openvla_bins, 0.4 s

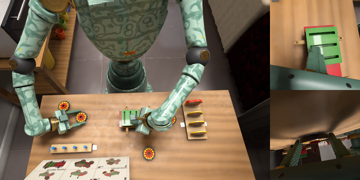R -293 147 883, 75 -12 65, -44 -82 37, 63. L -7 156 803, -52 21 83, 28 -88 39, 0. Base. Camera 885, 1 -42 -91

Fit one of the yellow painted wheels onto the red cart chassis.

135 109 93 113 95 120 122 128 128 128 128 128 128 0 128 128 128
